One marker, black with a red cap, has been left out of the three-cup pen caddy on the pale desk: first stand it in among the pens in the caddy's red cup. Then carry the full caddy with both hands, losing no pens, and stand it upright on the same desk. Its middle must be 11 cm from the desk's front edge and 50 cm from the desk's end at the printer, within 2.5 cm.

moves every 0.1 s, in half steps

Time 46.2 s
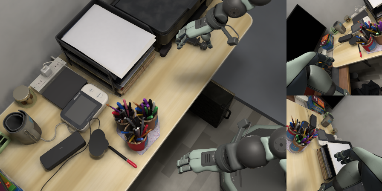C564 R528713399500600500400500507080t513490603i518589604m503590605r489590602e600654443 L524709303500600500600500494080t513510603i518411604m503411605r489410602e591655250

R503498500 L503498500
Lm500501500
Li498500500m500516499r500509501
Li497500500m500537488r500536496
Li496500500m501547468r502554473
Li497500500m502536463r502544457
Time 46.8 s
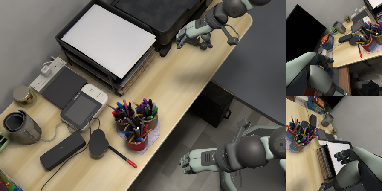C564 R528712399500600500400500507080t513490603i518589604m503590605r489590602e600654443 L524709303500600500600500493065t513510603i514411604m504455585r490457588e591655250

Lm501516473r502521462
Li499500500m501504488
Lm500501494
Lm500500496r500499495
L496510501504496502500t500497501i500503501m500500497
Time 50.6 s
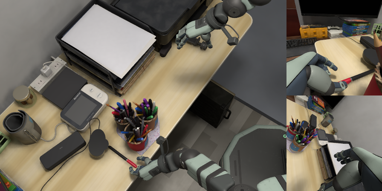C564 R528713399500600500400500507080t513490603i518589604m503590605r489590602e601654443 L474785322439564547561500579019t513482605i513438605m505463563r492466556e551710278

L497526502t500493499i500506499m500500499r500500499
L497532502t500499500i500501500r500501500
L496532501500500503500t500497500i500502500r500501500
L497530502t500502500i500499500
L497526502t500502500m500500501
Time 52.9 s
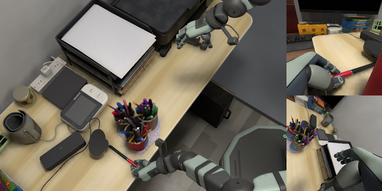C564 R528713400500600500400500507080t513490603i518589604m503590605r489590602e600654443 L472795323439564547561500579001t514472605i514452606m506463562r492466555e551717283

Lt499491497i501509497m500500497
Lm500500497r500500498
hold
L503500498m500500497r500500498
L511494492
L518484485m500500497r500500498
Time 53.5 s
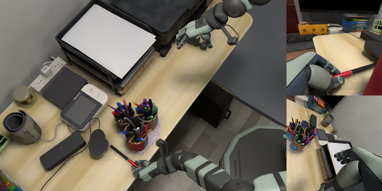C564 R528713400500600500400500507080t513490603i518589604m503590605r489590602e601654443 L473794323439564547561500579001t513471604i513452605m506463556r492466551e551716282

L517470476t500492498i501508498r500500498
L511458468t501495499i501505499m500499498r500499498
L503440463t501496499m500500501r500499499
L497422465497502500500i501505498r500499501
L494410475492506499500m500500502
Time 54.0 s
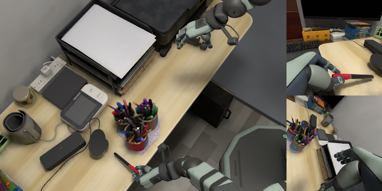C564 R528713399500600500400500507080t513490603i518589604m503590605r489590602e601654443 L475781315439564546561501579002t513472605i514452606m506463555r492465549e552706272

L492406486487512499500e512444469
L492402496480518499500e513438481
L492402503474524498500
L493406510472526498500
L495414513470526499500
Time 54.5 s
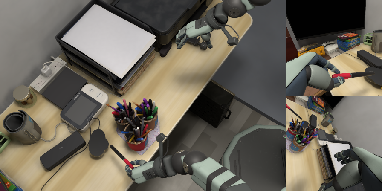C564 R528713399500600500400500507080t513490603i518589604m503590605r489590602e601654443 L473756314448574543574514566002t513472605i514452605m506463556r492465550e556688267

L494418516470526499500
L494418516473526500500
L498420514473526500500
L499420513470526499500
L500426514470524499500
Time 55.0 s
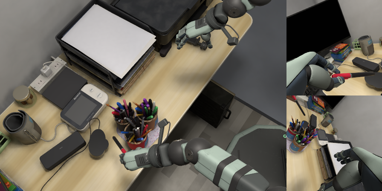C564 R528713399500600500400500507080t513490603i518589604m503590605r489590602e601654443 L471734318458585531588529537002t513472605i514452605m506463556r492465550e561673269

L503434518473524500500
L504444519473526500500
L504452519472526498500e507478517
L503460522472526498500
L505468524473526500500t502495499m500501501r500501501
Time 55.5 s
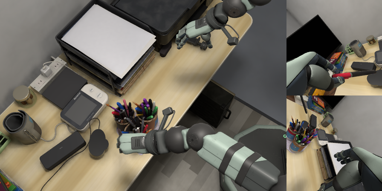C564 R528713399500600500400500507080t513490603i518589604m503590605r489590602e600654443 L472721323465592517594534507002t513472605i514452605m506463556r492465550e564665274

L505472528473526500500
L505478528472524498500
L506482530470524499500
L508486531471526501500
L506490533473526500500
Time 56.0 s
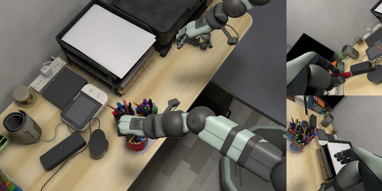C564 R528713400500600500400500507080t513490603i518589604m503590605r489590602e600654443 L473716331467595500592532476001t514472605i514452605m506464557r492466551e566660282

L506494533472526498500
L507498534472526498500
L508500536472526498500
L509502533473526500500
L509500533471526501500
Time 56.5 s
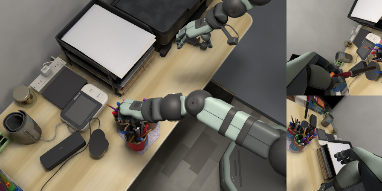C564 R528713400500600500400500507080t513490603i518589604m503590605r489590602e600654443 L475717340467593483583520448001t514472605i514452605m506464557r492466551e566659293

L509500533471524501500
L507500534472524498500
L507500534472526498500
L508502531474524498500
L508502521480518499500
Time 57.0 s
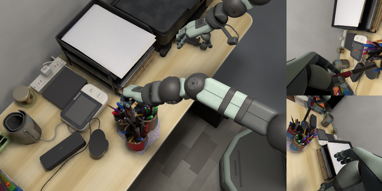C564 R528713400500600500400500507080t513490603i518589604m503590605r489590602e600654443 L476717348462587468569503428001t514472605i514452605m506464557r492466551e567659305

L506500515486512500500
L505498507493506500500
hold
hold
hold
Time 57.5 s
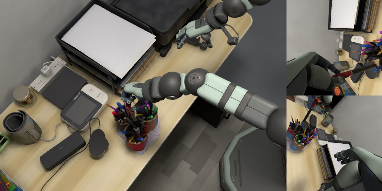C564 R528713400500600500400500507080t513490603i518589604m503590605r489590602e600654443 L476717350460585465566500425001t515472605i514452605m506464557r492466551e567659308

hold
L502500496t499495499
hold
hold
hold
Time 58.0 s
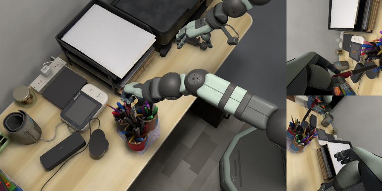C564 R528713400500600500400500507080t513490603i518589604m503590605r489590602e600654443 L476717350460585465566500425001t513472605i514452605m506464557r492466551e567659308

hold
L503524498497500507500
L502550499496502512500
L502566499
L502568496500500503500t501494498i500504499
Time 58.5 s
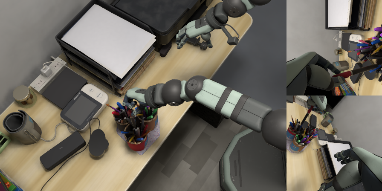C564 R528713400500600500400500507080t513490603i518589604m503590605r489590602e600654443 L476728350456582464565502424001t513472605i514452605m506464557r492466551e566662308

L502570496
L503568498e476538500
L503568498
L502566499
L501562502
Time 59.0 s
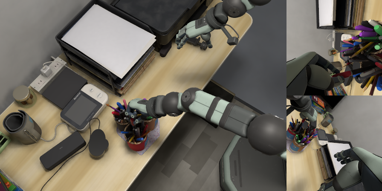C564 R528713400500600500400500507080t513490603i518589604m503590605r489590602e601654443 L476744350456582464566502425001t514471604i513451606m506464557r492466551e560670308

L501554502
L500548503
L501544504
L501538504
L501532502t500496499i501506498
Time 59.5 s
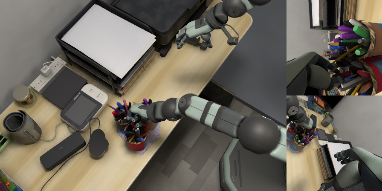C564 R528713400500600500400500507080t513490603i518589604m503590605r489590602e601654443 L475759351456582464566502425001t514471604i513451606m506464557r492466551e557678311

L502518499
hold
hold
R499506496494502502500 Lt500497499i500504499
R497514495490504503500 Lt500499500i500501500
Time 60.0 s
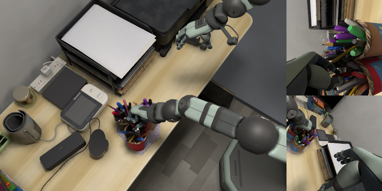C564 R528713399499600498400499508080t513490603i518589604m503590605r489590602e600655443 L475760351456582464566502425001t514472605i513451606m506464557r492466551e556680312

R495520496486504500500 L500496497t500501500i500499500
R492522496482504503500 L500490497t500499500
R491526494481506504500 L502470499t500500499
R490530493478506503500 L502446496t500499500
R490530490475506503500 L498430487508498497500t500502500i500499500
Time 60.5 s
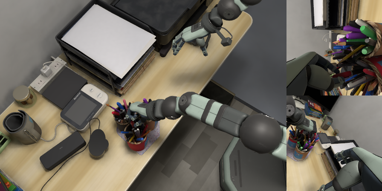C564 R524721398497598480401499513080t513490603i518589604m503590605r489590602e599661449 L475752351456582464566502425003t514473605i513450606m506464557r492466551e558676311

R490530493475506503500 L495430476517496490500t500506500i499494500
R489532491476506505500 L490452465526496484500t500509500i499490500m500500502r500500502
R489532491476506505500 L484474457532496482500t499510500i499489500m500499503r500501503
R489532491476506505500 L482492454533496481500t499511500i500489500r500501504
R487532492478506503500 L483498456533494481500t499511500i500490500m500500502
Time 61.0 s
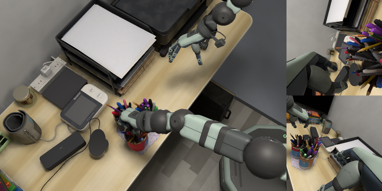C564 R521729395492592461402499518080t513490603i518589604m503590605r489590602e598671456 L472744343468593483569510428020t513483605i512438606m506463560r492466554e557672296

R488532494475506503500 L486498456533494481500t500511500i500489500m500501503
R490532493475506503500 L486500456533494481500t500511500i500489500
R491532491476506505500 L487500458533494481500t500512500i500489500
R490532493476508505500 L487500458533494481500t500512500i500489500
R489532491476508505500 L490502461534494483500t500512499i500489499
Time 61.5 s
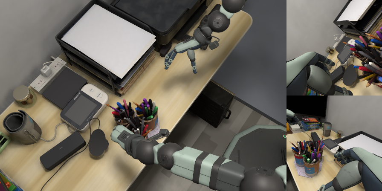C564 R518737393486581443403501524080t513490603i518589604m503590605r489590602e598681461 L468744333486598511575518437046t512501605i512420606m506464562r492467555e555680281

R489532491476506505500 L491504467534494483500t500509498i500491498
R487530492477506506500 L495508469533494481500
R488530494477508506500 L496508471533492481500
R488528494477510506500 L498508477534492483500
R489528491477508506500 L501510480534492483500
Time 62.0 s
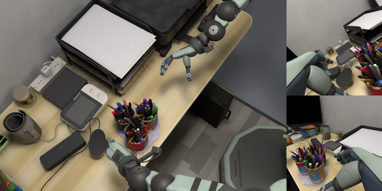C564 R513746391477565427405502532080t513490603i518589604m503590605r489590602e597691463 L466747326501590543583523450059t512510603i512412604m506464562r492467555e553692272

R489528491477508506500 L503514480532492482500
R487528492477510509500 L505514482533490481500
R487526492477512509500 L506514488534490483500
R487526492480512509500 L507516490533490484500
R487524492480512509500 L511518492533490484500
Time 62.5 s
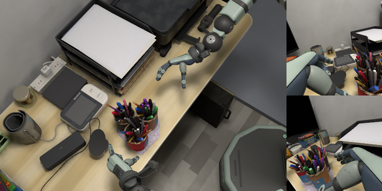C564 R509753389465547419409502541080t513490603i518589604m503590605r489590602e594700463 L467750323509572569591522464060t512510603i512412604m506464562r492467555e554704266

R485522493480512509500 L513518494533490481500
R485520493481512511500 L514520495533490481500
R485518493482514513500 L514520500533490484500
R487520492482514513500 L514522500533490484500
R484522492484516512500 L516524501533488481500
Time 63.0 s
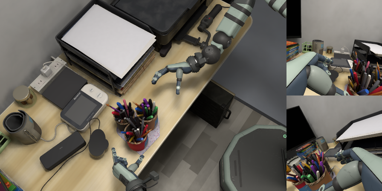C564 R504759387451529418414501551080t513490603i518589604m503590605r489590602e588710459 L470756323512546588597515479060t512510603i512412604m506464562r492467555e556716262

R483524490484516512500 L516524501533488481500
R484528487484514512500 L514526502533490484500
R482538485487512509500 L515532504533490484500
R480546482490510507500 L516538508532490482500
R485546482492506506500 L515552518528490485500
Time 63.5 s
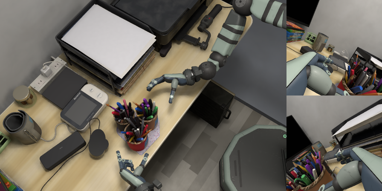C564 R498769383441516421420500560080t513490603i518589604m503590605r489590602e579724450 L473764324508516598600503492060t512510603i512412604m506464562r492467555e560731262

R488542484495504503500e486544466 L513564525522492489500
R491534487e490536473 L511560526511496495500
R493528490 L508546521
R498514494 L504522512500500500500
L503506505
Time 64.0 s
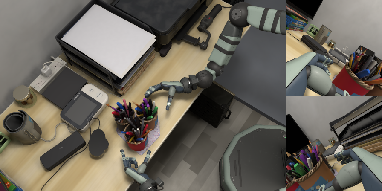C564 R496776381439514422421501561080t513490603i518589604m503590605r489590602e577732444 L475776330506509599600500494060t512510603i512412604m506464562r492467555e562742273

hold
hold
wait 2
L503496500
R503496500
L504496502
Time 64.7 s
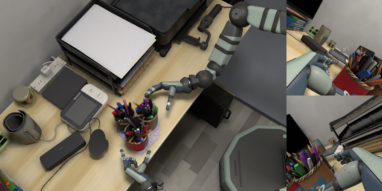C564 R496776381439514422421500561080t513490603i518589604m503590605r489590602e577732444 L475776330506509599600500494060t512510603i512412604m506464562r492467555e562742273

R503498500
L503496500
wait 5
Li501499500
Lt500503500i501496499m499499503r500500501
Lt501509496i502489495m498491518r500501509
Lt500515492i503486492m498464534r498482534
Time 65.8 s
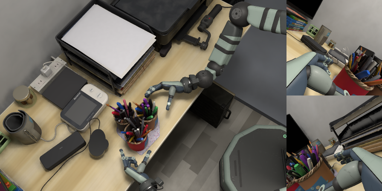C564 R496776381439514422421500561080t513490603i518589604m503590605r489590602e577732444 L474775330506509599600500494066t512514602i513408603m505463568r492467557e562742273

Lt499516489i504483488m498437527r497444539
Lt500513490i503487490m497439511r497427522
Lt500507493i502490492m501462497r500443502
Li501496495m501481493
Lr501488493
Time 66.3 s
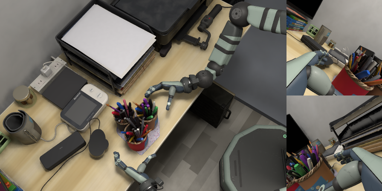C564 R496776381439514422421500561080t513490603i518589604m503590605r489590602e577732444 L475776330506509599600500494080t512531590i517390591m502396594r489397593e562742273

hold
Rt500498499i500503498m500501499
Rt500491496i500510495m500507497r500504498
Rt499485492i500517490m500514492r500511494
Rt498483488i500516489m500515490r500514491
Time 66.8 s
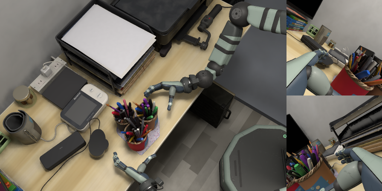C564 R496776381439514422421500561080t513485601i518595601m503594603r489592601e577732444 L475776330506509599600500494080t512531589i517390589m503390591r490389587e562742273

Rt499488490i500512490m500514489r500514490
Rt501493494
Rt501497496m500505496r500507494
Rt501498498
R500498497t500501500i500498501m500498501r500498502 L504498502t500499501i500501501m500501501r500501501
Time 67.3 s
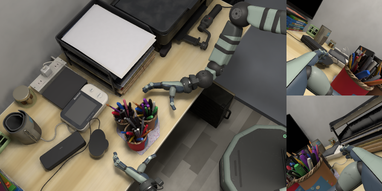C564 R496776381439514422421500561080t512469589i518610590m503610591r489610589e577732444 L475776330506509599600500494080t512531589i517390589m503390591r490389587e562742273

R488500484t500505504i500495504m500495504r500493506 L504500519t500496504i500504504m500505504r500505504
R477502467t500508507i500492507m500491507r500490508 L507502541t500492507i500508507m500508507r500508507
R469506456t500510508i500490508m500490508r500489508 L508504556t500490508i500510508m500510508r500510508
R467506453t500508506i500489507m500490507r500494504 L507504559t500491506i500511508m500511507r500511508
R469504456t500506504i500494504m500495504r500495503 L506504554i500505504m500506504r500505503
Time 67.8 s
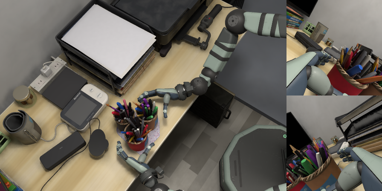C564 R490777373440514422421500561080t512479598i518599598m503599600r489598598e572734436 L475777340506509599600500494080t512521597i517400598m503400600r490400596e561743278

R473502462501500502500t500505502i500496502m500496502r500498501 L508502546t500496502i500505503m500504502r500504503
R484500474t500500499i500497501 L506500530t500500501i500502501m500501500
Rt500495497i500499501 Lt500499500i500507503m500504502
Rt500497499 Lt500503498i500501501m500501501
Rt500502502i500499501m500498501r500498501 Lt500499500i500501501m500502502r500502501
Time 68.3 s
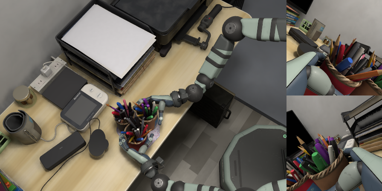C564 R486778367439514422421500561080t512479598i518595601m503595602r489596599e570735431 L476778347506509599600500494080t512518599i517407602m503406603r490404599e560744281

Ri500495503m500496503r500495503 Lt500497502i500503502m500504503r500505503
Rt500504502i500494503m500496503r500495503 Li500506503m500505503r500506503
Rt500505502i500493503m500495502r500494502 Lt500496502i500506503m500506502r500506502
Rt500507503i500494502m500494501r500494501 Lt500494502i500501500m500506500r500506501
Rm500494500r500495500 Lt500494503m500505500r500505500
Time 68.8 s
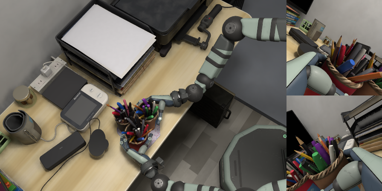C564 R486778367439514422421499561080t512486602i518588605m503589605r490588602e570735431 L475777347506509599600500494080t512514602i517411604m503412605r490411602e560744281

Ri500502499m500495500r500495500 Lm500504500r500505500
Rt500503501m500495500r500495500 Lt500497501i500498499m500505500r500505500
Rt500503501m500494500r500495500 Lt500501500m500505500r500505500
Ri500502499m500495500r500495500 Lt500498501m500501500r500501500
Rt500504501i500502499m500495500r500495500 Lt501489503i500505502m500502500r500501500
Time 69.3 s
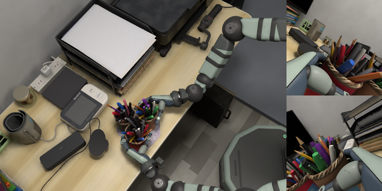C564 R486778367439514422421499561080t512491604i518590604m503581605r490581602e570735431 L476777347506509599600500494080t512512603i517409603m503417605r490417602e560744281

Rt500507502i500500501m500499500r500499500 Lt501478504i500510503m500504500
Rt500516503i500494502m500496500r500499500 Lt501475503i500512503m500507500r500503501
Rt501524502i500489503m500493500r500498500 Lt500479503m500508501r500505501
Rt501525502i500488503m500490500r500494501 Lt500476502i500513503m500515499r500506501
Rt500522501i500491502m500489500r500492501
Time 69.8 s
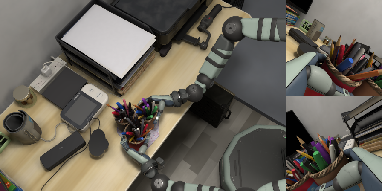C564 R486778367439514422421499561072t513499605i518586605m503581605r489582602e570735431 L476777347506509599600500494077t512505605i517415605m503416605r490416602e560744281

Rt500520501
L506496501500502500500m500512500
hold
hold
R503478500 L503476500
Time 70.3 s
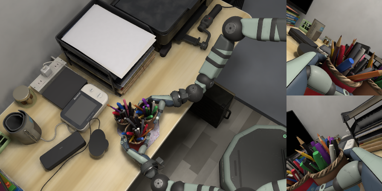C564 R486778367439514422421499561071t513498605i518585605m503580605r489581602e570735431 L476777347506509599600500494076t512505604i517416605m503417605r490417602e560744281

R504458502 L506456501
R509444509 L513444508e498474455
R523448518 L525448519
R539458538e523478550 L543460536
R555476554 L559476552
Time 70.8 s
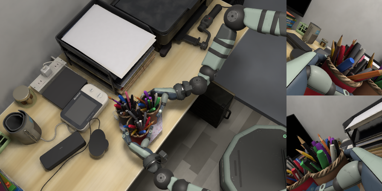C564 R490767371439514422421500561071t513498605i517585605m503580605r489581602e572728440 L480767351506509599600500494076t513506604i517416606m503418605r489418602e560738270

R562484564 L567484563
R563488565t498521501i500494501 L568488565
R563492568 L566492566t498476502i500510502m501512500
R561496569 L565496567
R557500570 L561500569
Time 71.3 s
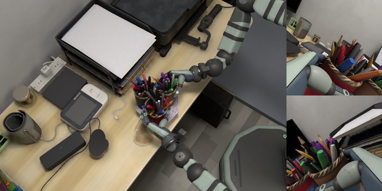C564 R505765387440514422421500561071t512498605i517584605m503580605r489581602e585724455 L495765366506509599600500494076t512506604i517416605m503418605r489418602e561739268

R554506572 L558506572
R550510575 L556510573
R550514577 L555514574
R546514573t498521501i501496501r501494500 L551514572e506530550
R542516566 L546514565
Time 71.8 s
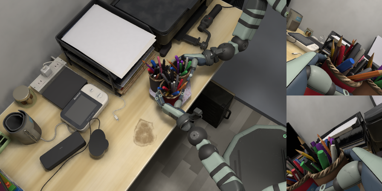C564 R520768408440514421421500561071t512498605i517584605m503580605r489581602e600721465 L510768388505509599600500495076t512505605i517415605m503417605r489417602e561745279

R530516550 L536516548
R520520535 L525520532
R511526519 L514526517
R505530507 L509530506
R501528502 L506528501
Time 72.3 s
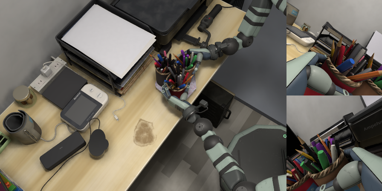C564 R525774416440514421421500561071t512498605i517584605m503580605r489581602e604722466 L515773396505509599600500495076t512505605i517415605m503417605r489417602e563750286

R500526500 L504526499
R500516500 L504516499
Lt499478502m501513500r501505501
hold
L503502498
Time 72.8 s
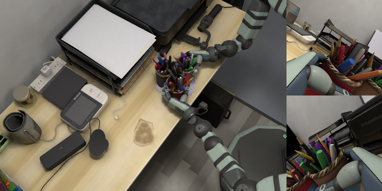C564 R525777416440513421421500561071t512498605i518584605m503580605r490581602e602725465 L515777396505509599600500495076t512505605i517415605m503417605r490417602e565751288

Rt498515501i500497501m500493500r500495501 Lt499483502i500508502m500510500r500504500
Rt499505501i500499500m500498500r500498500 Lt500495501i500503501m500503500r500501500
Rt499500500i500501500m500501500r500501500 Lt500501500i499500500m500499500r500499500
Rt499500500 Li500501500
Rt499501500i500501500m500501500r500501500 Li500501500r500499500
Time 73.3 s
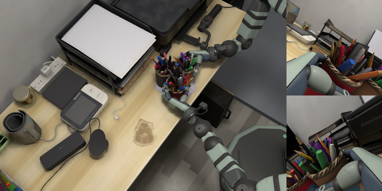C564 R525778416439514422421500561076t513494604i518585605m504581605r490582602e602725465 L515777396506509599600500494080t512508604i517413605m503415605r490416602e564751288

Rt499501501i500501500m500501500r500501500 L503502498t500499500i500500501m500499500r500499500
Rt499500500i500503500m500503500r500503500 Lt500501500i500498500m500498500r500497500
Rt499496499i500505499m500508500r500508500 Lt500505498i500495498m500493499r500493499
R500502497t499495499 Lt500506498i500496498
Rt499495498 Lt500504498i500497498
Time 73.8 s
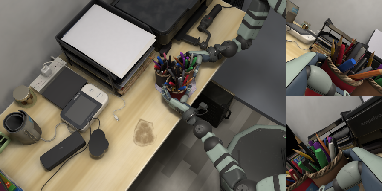C564 R525778417439514422421500561080t512490603i518591603m504588605r490589602e602725465 L515778396506509599600500494080t512512603i517408603m503409605r490409602e564751288

Rt500497499i499500500 Li500499499
Ri499499500 Li500501501
R504498499t500499500m500501499r500501499 L501498494t500502499i501500500m500499499r500498499
R515492514t500496497i499504498m500505497r500505498e520498508 L500494476t500505498i500497498m500495497r500494497
R528486532t500493496i500507496m500508496r500508496 L499486457t499508496i500491495m500492495r500493495
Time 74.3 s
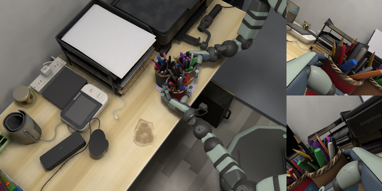C564 R526778418440514422421500561080t512485601i517591603m503591604r490592601e604724466 L515778394506509599600500494080t512515601i518408603m503406603r490406600e564751286

R536474543t500492494i500510494m500511494r500508495 L498474442t500508496i500489493m500492495r500493495
R538464544t500494496m500508495r500507495 L499462440t499505497i500490494r500495496
R533446540t499497498r500505496 L499446447t498502498i500495496e496474439
R527432535t500499499r500503498 L500434456t499501499i500496497
R521438522501500502500 L500438468t502500499
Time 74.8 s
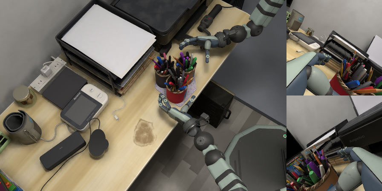C564 R534769428439514422421500561080t512477597i517601597m503601598r490601595e621715472 L514768381506509599600500494080t511522597i517399599m503398598r490398595e563744271

R515452514 L499452478
R507476507 L500476490
hold
R500498497
hold
